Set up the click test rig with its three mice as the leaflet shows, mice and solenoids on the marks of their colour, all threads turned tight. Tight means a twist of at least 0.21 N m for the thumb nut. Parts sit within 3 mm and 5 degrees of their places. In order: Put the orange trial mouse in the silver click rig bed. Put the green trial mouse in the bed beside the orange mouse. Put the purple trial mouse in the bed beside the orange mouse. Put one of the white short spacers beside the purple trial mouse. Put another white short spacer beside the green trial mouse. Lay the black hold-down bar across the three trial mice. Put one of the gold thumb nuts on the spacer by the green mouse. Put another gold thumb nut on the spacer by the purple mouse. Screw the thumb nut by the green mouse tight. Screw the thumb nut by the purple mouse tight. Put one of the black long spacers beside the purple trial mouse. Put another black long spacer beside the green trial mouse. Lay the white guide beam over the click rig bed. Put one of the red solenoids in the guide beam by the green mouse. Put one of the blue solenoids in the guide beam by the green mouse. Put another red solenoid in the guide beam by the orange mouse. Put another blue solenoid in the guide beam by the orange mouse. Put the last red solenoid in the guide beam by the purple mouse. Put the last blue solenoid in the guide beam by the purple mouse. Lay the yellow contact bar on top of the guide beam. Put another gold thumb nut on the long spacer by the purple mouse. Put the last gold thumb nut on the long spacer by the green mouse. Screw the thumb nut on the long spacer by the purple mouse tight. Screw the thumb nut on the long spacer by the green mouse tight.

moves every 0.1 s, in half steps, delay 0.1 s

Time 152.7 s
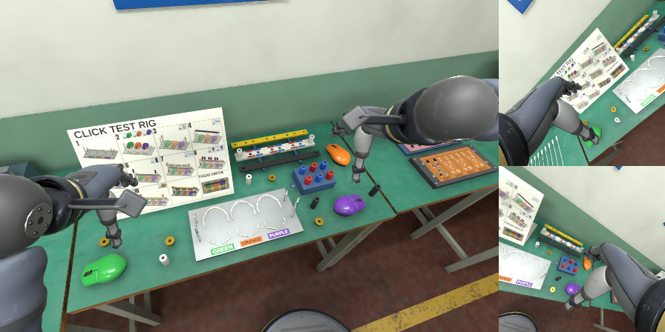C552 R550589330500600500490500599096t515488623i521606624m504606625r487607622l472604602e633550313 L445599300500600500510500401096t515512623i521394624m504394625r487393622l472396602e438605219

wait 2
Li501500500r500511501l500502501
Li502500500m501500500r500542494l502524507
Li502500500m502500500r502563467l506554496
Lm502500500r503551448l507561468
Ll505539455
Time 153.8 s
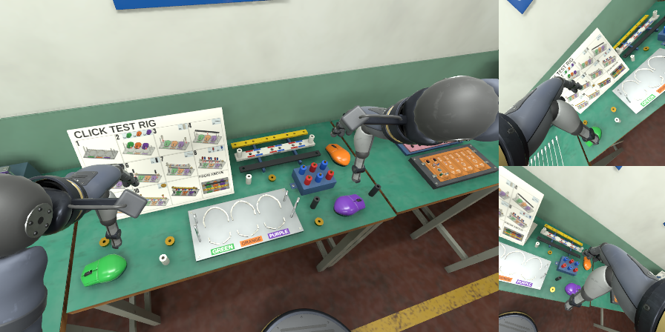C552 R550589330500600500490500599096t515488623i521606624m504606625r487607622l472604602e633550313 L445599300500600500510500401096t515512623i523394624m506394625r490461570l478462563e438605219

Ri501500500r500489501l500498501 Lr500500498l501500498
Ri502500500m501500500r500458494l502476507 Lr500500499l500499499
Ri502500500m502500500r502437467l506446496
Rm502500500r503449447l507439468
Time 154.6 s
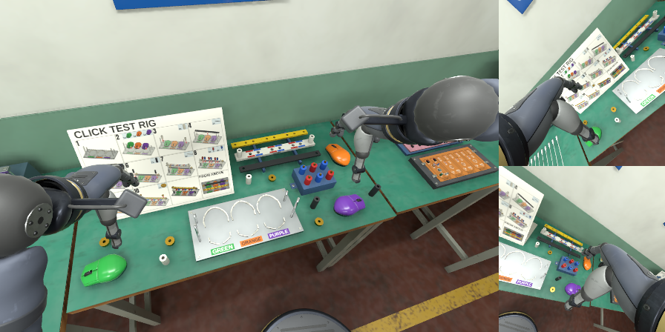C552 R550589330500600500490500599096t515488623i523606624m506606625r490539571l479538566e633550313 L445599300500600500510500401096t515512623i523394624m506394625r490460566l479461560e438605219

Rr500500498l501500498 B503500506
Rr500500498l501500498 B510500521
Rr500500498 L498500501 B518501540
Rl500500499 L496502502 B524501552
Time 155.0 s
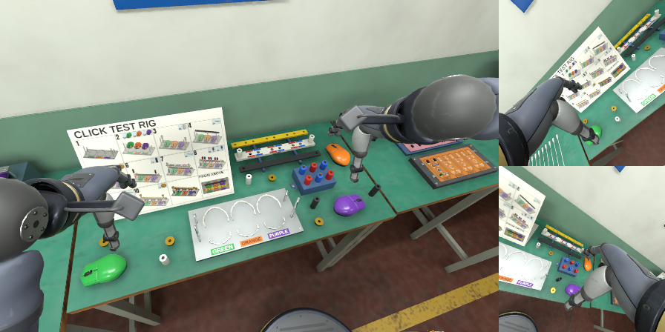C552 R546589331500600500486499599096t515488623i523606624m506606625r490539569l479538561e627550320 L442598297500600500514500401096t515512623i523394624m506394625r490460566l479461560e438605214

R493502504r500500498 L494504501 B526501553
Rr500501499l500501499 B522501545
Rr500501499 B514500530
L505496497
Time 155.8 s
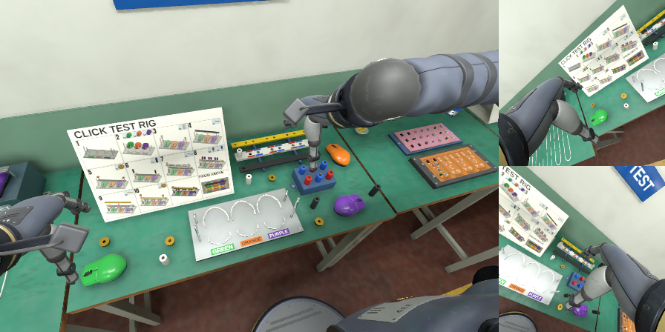C552 R528589335500600500471500596096t515488623i523606624m506606625r490540567l479539560e612550335 L431599286500600500529500404096t515512623i523394624m506394625r490460566l479461560e439605205

hold
hold
hold
hold
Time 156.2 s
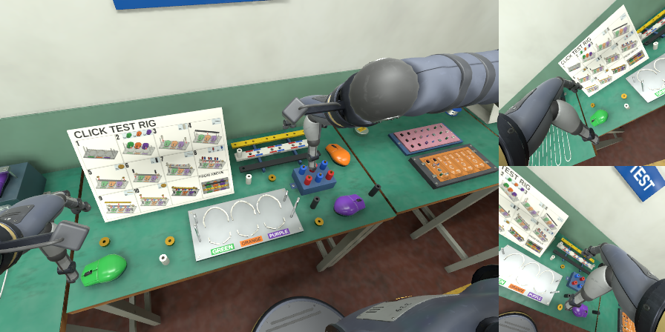C552 R527589335500600500471500596096t515488623i523606624m506606625r490540567l479539560e612550335 L430599286500600500529500404096t515512623i523394624m506394625r490460566l479461560e439605205

L501500502
L500502504
L501502506500502500500
L504502507
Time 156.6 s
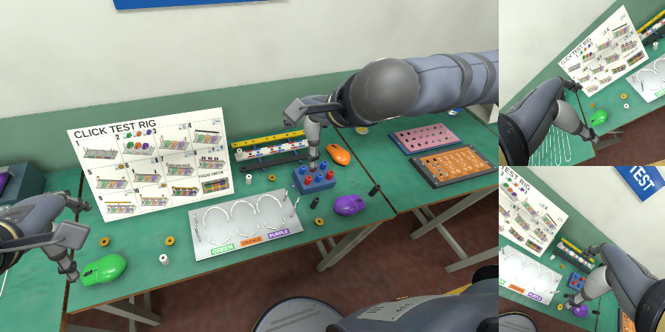C552 R527589335500600500471500596096t515488623i523606624m506606625r490540567l479539560e612550335 L430599286500600500529500404096t515512623i523394624m506394625r490460566l479461560e439605205

L506502511500504500500
L506504515500504500500e496500514
L505504518500504500500e495504512
L505502518502506499500e496502509
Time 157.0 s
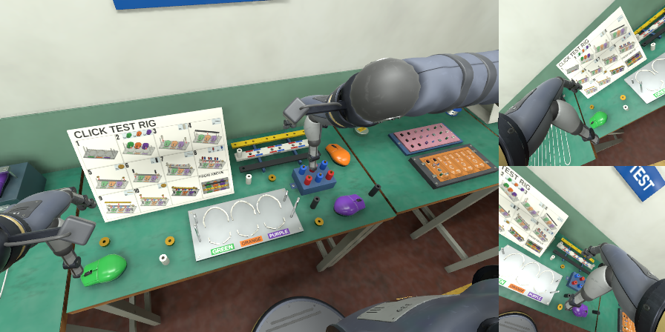C552 R527589335500600500471500596096t515488623i523606624m506606625r490540567l479539560e612550335 L431600289500600500527500404096t515512623i523394624m506394625r490460566l479461560e439605206

L506504519500506500500e496500509
L507504521501506502500e495500516
L509504525501506502500e495498516
L509504525501506502500e495494516
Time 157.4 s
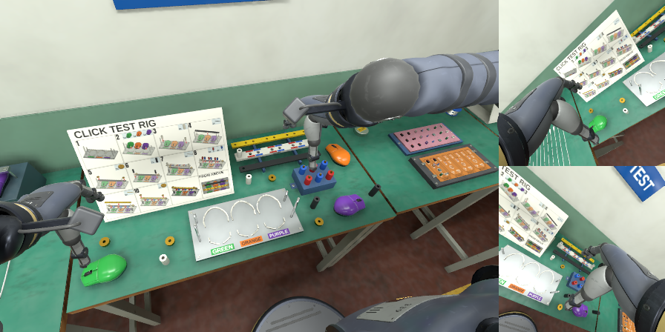C552 R527589335500600500471500596096t515488623i523606624m506606625r490540567l479539560e612551335 L432601293500600500523500403096t515512623i523394624m506394625r490460566l479461560e438605209

L509504525499508503500e495492516
L509504525499508503500e495492516
L509502525499506503500e495486512
Re498502501 L509504525499506503500e495488512
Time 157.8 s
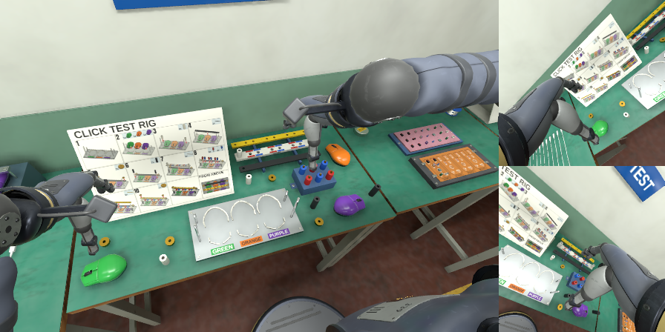C552 R527589335500600500471500596096t515488623i523606624m506606625r490540567l479539560e612550335 L434602298498600500517500401096t515512623i523394624m506394625r490460566l479461560e436603213

L508504523499506503500e497488511
Re498500501 L505500522500506504500e497486511
L503504519498504505500e498484508
L501502518499504507500e498482505
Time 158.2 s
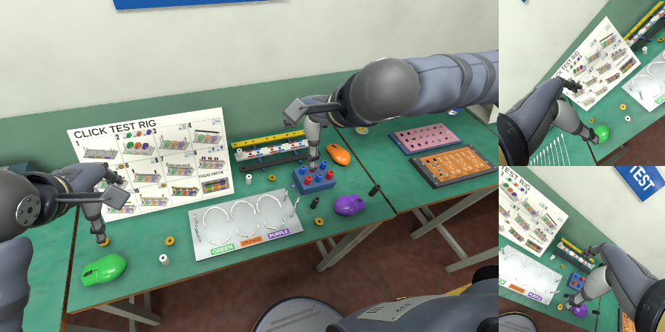C552 R527589335500600500471500596096t515488623i523606624m506606625r490540567l479539560e612551335 L436602303496600499513499401096t515512623i523394624m506394625r490460566l479461560e436600215

L499504514498502505500
L497502511498502505500
L493502508498500505500
Re501500502 L489504506498500505500e503480494
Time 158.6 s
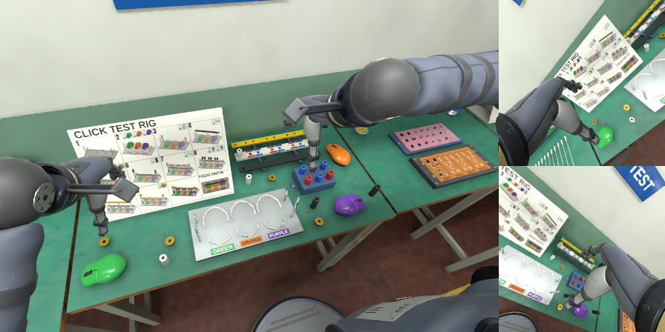C552 R527589335500600500471500596096t515488623i523606624m506606625r490540567l479539560e612551335 L435603307491600498511499401096t515512623i523394624m506394625r490460566l479461560e435596216

L485506502498498505500e503476489
L480506497499496507500e506476481
L475512491497494506500e506484478
L473512488498494505500e507484480
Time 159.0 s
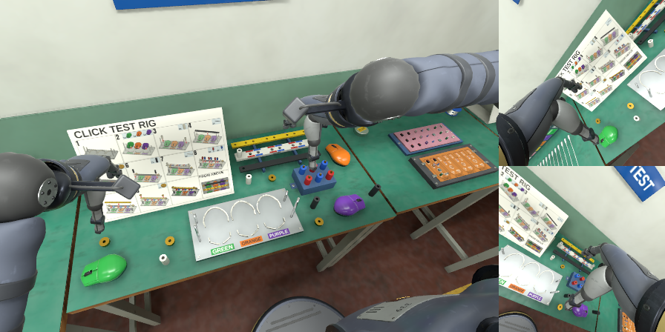C552 R527589335500600500471500596096t515488623i523606624m506606625r490540567l479539560e612551335 L432604307487599497512498401096t515512623i523394624m506394625r490460566l479461560e436591214

L474512487499494503500e508488477
L473512485499494503500e508492477
L474514482499494503500e508496477
L473516480500492500500e508498477
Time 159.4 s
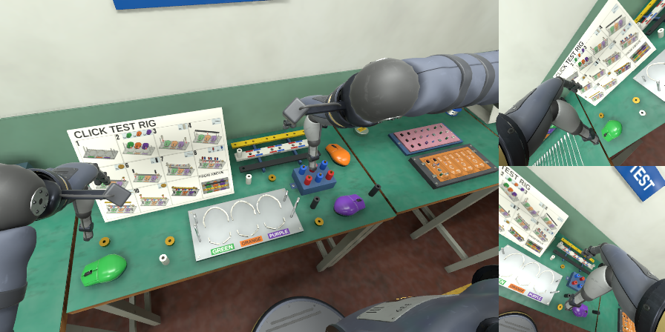C552 R527589335500600500471500596096t515488623i523606624m506606625r490540567l479539560e612551335 L426607304485599495517498401096t515512623i523394624m506394625r490460566l479461560e438589209

L472518479502492499500e508504477
L474522478501492497500e509506475
L476524477501492497500e508510477
L477524479501492497500e508512477
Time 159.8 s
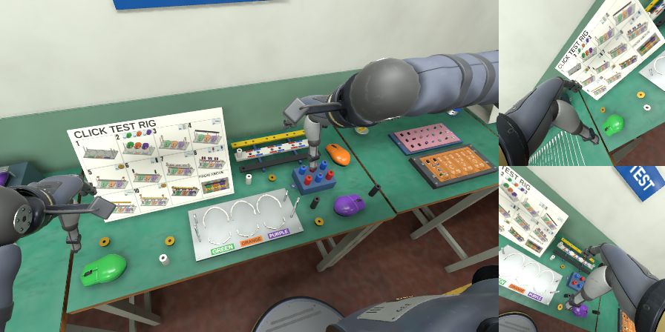C552 R527589335500600500471500596096t515488623i523606624m506606625r490540567l479539560e612551335 L421610300486599495522498402096t515512623i523394624m506394625r490460566l479461560e440590205

L479524479501494497500e508514477
L481528478502494495500e507516480
L482528480502494495500e506518483
L484528484502494495500e506518483
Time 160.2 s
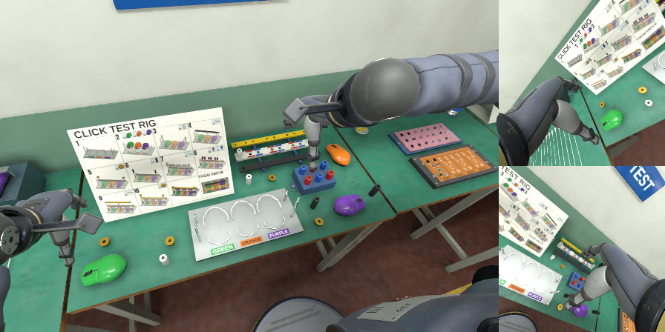C552 R527589335500600500471500596096t515488623i523606624m506606625r490540567l479539560e612551335 L416616295489599495527499404096t515512623i523394624m506394625r490460566l479461560e441593200

L488528486502494495500e506518483
L491528487503496496500e506518485
L491526489504496495500e505516488
L494526489503496494500e505514488
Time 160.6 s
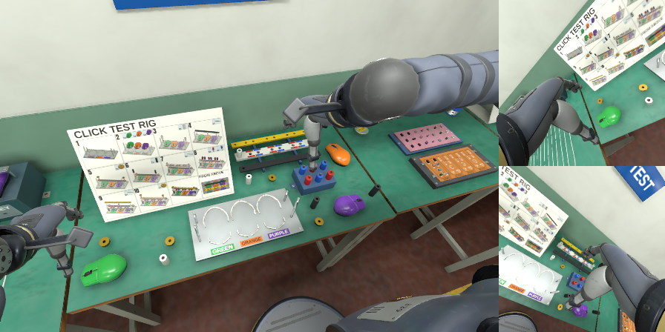C552 R527589335500600500471500596096t515488623i523606624m506606625r490540567l479539560e612551335 L413623292493600497531499405096t515512623i523394624m506394625r490460566l479461560e443598196

Re501502502 L495524491502498495500e505516493
L497522495502498495500e504518495
L498518496e502514499
L500516496501498497500e502512499
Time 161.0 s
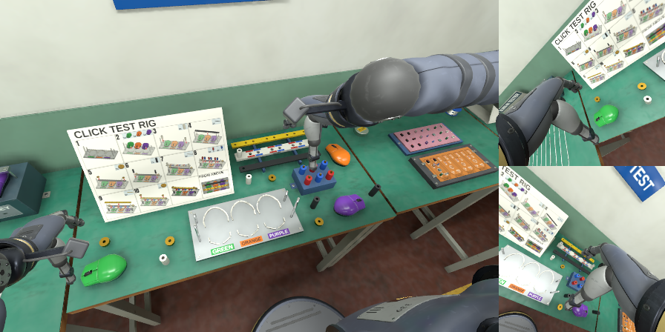C552 R527589335500600500471500596096t515488623i523606624m506606625r490540567l479539560e612551335 L412628291498600499533500406096t515512623i523394624m506394625r490460566l479461560e444601195

L501512497503500496500e502510499
L500510500e503508496
L500506500
L500504500
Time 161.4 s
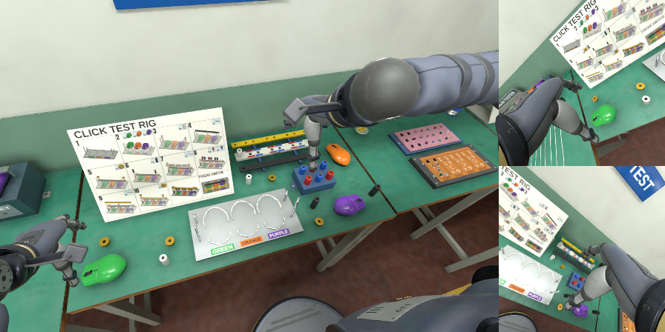C552 R527589335500600500471500596096t515488623i523606624m506606625r490540567l479539560e612551335 L412631290500600500533500406096t515512623i523394624m506394625r490460566l479461560e444603194

L502502499500498500500
hold
L500498500500500500500
hold
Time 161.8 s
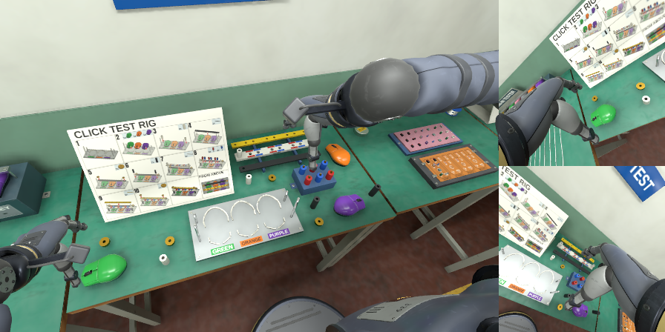C552 R527589335500600500471500596096t515488623i523606624m506606625r490540567l479539560e612551335 L412631290500600500534500406096t515512623i523394624m506394625r490460566l479461560e444603194

R502502504500502500500t500504501i500493501m500496500
R513516516500508500500t500512501i500485501m500488500
R529534532500518500500m500488500e521508509
R545552553500530500500t500506500i501496500m500489500e531516515
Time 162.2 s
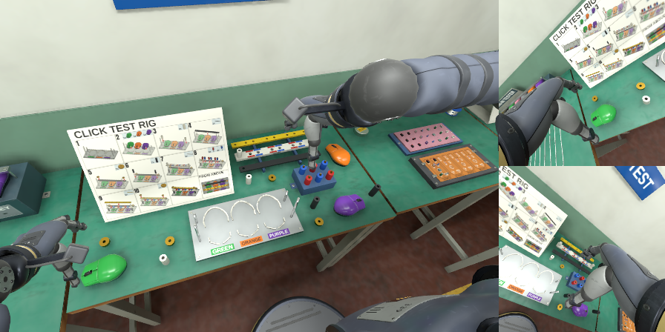C552 R528591337500600500473500596092t515493624i523597626m506601625r490540567l479539560e612552336 L412631290500600500533500406096t515512623i523394624m506394625r490460566l479461560e444602194

R556564565500536500500t500505500i501499500m500495500e534526520
R560572572500540500500t500505501i500498500m500499500r500500499l500500499e536532524
R561574574500540500500t500510501i500494500m500498500r500500497l500500498e535534522
R563574573500540500500t500501500i500499500m500499500r500500499l501500500e532536521
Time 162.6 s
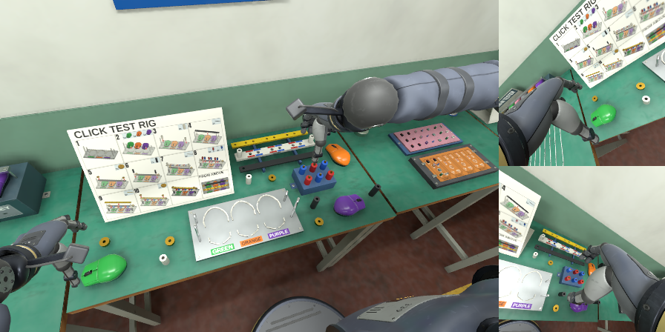C552 R541606352500600500502500600073t515503625i524590625m506592625r490540566l479539559e622559341 L412631290500600500533500406096t515512623i523394624m506394625r490460566l479461560e444602194

R562574571500542500500i500502500r500500501l500500501e528538519
R562572571500542500500i500503500e526538518
R561572574501542497500e523540517
R561574574502540499500e522540515
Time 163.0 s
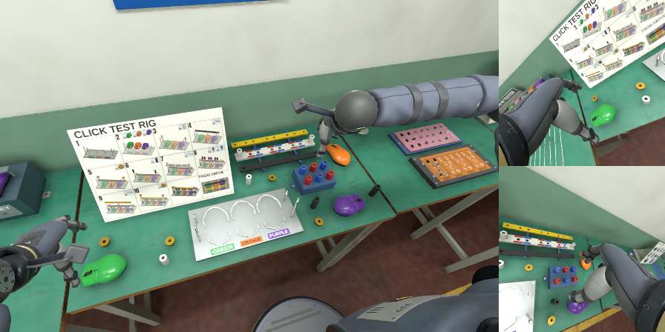C552 R553620365499600500529500596072t515503625i524591625m506591625r490540566l479539560e626565344 L412631290500600500533500406096t515512623i523394624m506394625r490460566l479461560e444603194

R561574574500540500500
R563572573500542500500
R562574571500542500500
R560574572502540499500
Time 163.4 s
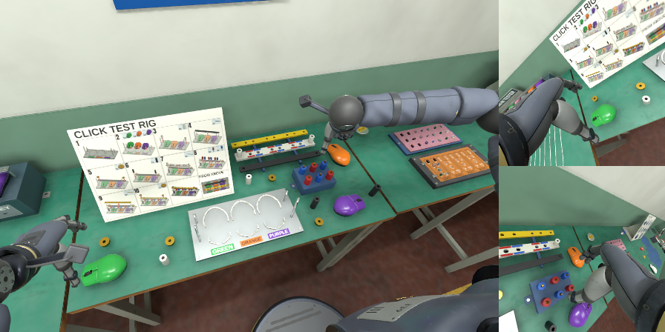C552 R566636381500600500557500582073t515503624i524591626m506591625r490540566l478539560e631574347 L412631290500600500533500406096t515512623i523394624m506394625r490460566l479461560e444602194

R560574572502540499500e499540510
R563574573500542500500
R560572572500540500500
R557568567502538499500
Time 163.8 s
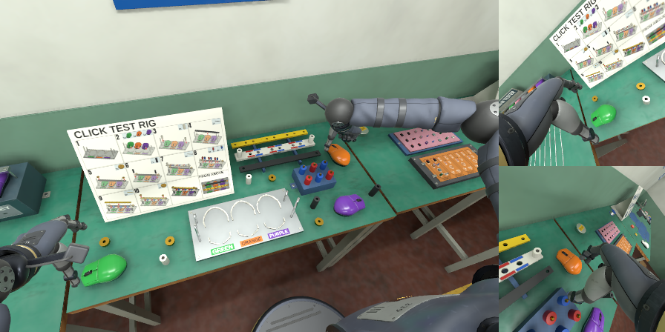C552 R580652397500600500579500561073t515503624i524591626m506591625r490540566l478539560e631584350 L412631290500600500533500406096t515512623i523394624m506394625r490460566l479461560e444602194

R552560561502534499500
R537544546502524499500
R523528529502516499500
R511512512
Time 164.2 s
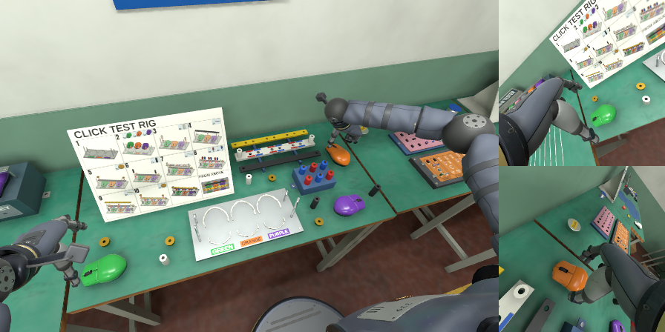C552 R591666411500600500592500538073t515503624i524591626m506591625r490540566l478539560e627596351 L412631290500600500533500406096t515512623i523394624m506394625r490460566l479461560e444602194

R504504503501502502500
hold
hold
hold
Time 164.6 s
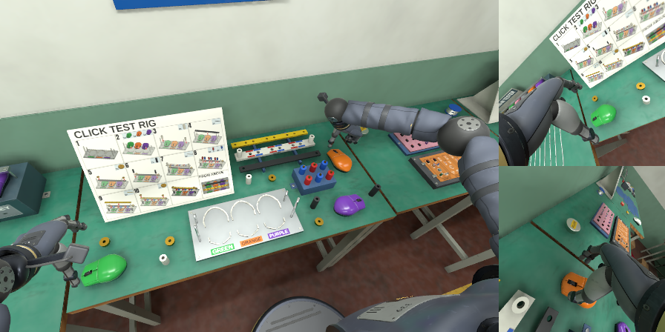C552 R592667411500600500593500536073t515503624i524591626m506591625r490540566l478539560e627596351 L412631290500600500533500406096t515512623i523394624m506394625r490460566l479461560e444602194

R499494482500502500500
R500490463500504500500e518486499
R502490449500506500500e522484499
R502494446499508498500e521488497
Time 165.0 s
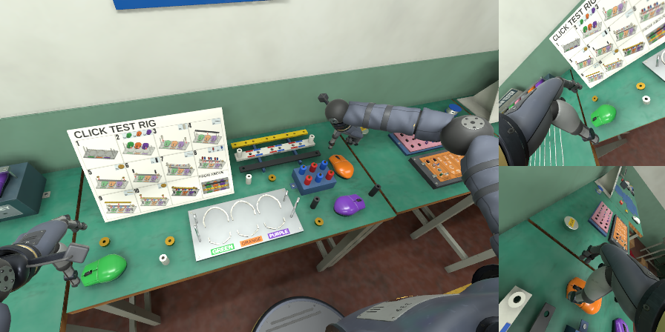C552 R592666406500600500594500535073t515503624i524591626m506591625r490540566l478539560e631594351 L412631290500600500533500406096t515512623i523394624m506394625r490460566l479461560e444602194

R500502459e511492499
R500512475500504500500e504500500
R500510488e503506501
R500504496498502501500
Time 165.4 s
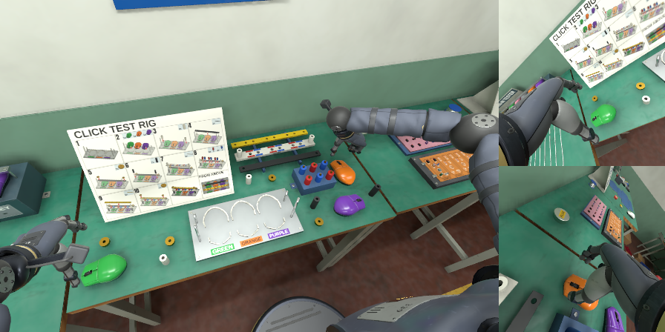C552 R592666399500600501595500531073t515503624i524591626m506591625r490540566l478539560e632593351 L412631290500600500533500406096t515512623i523394624m506394625r490460566l479461560e444602194

hold
hold
R501500481
R502500462499502498500
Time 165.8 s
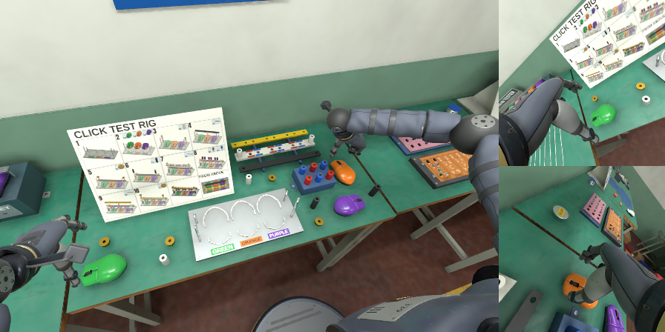C552 R592667398500600500595500530073t515503624i524591626m506591625r490540566l478539560e633594351 L412631290500600500533500406096t515512623i523394624m506394625r490460566l479461560e444602194

R503500460500504500500
R502500467
R501500481
R499500494
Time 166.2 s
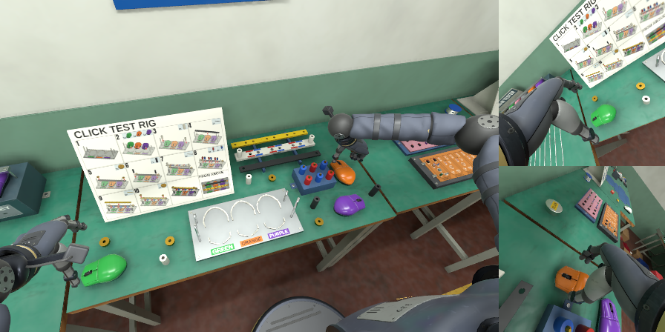C552 R592667391500600500596500529073t515503624i524591626m506591625r490540566l478539560e636593350 L412631290500600500533500406096t515512623i523394624m506394625r490460566l479461560e444602194

hold
hold
R500528500499502498500
R501554502t500504500i500496500m500496500
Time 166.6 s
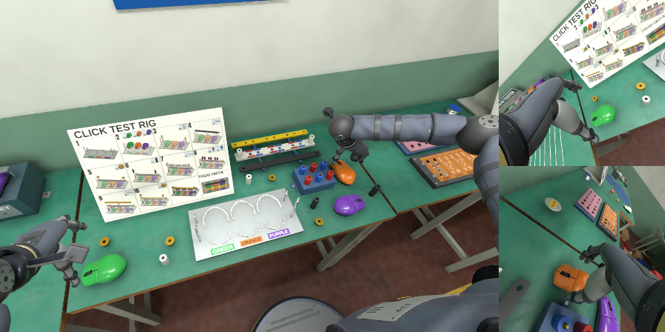C552 R592667390500600500596500528073t515503624i524591626m506591625r490540566l478539560e636593350 L412631290500600500533500406096t515512623i523394624m506394625r490460566l479461560e444602194

R501558502500502500500t500505500m500495500
R501544502i500496500m500495500e490516503 L500500500
R500526500t500504500i500495500m500495500e494506501
Rt500504500m500495500
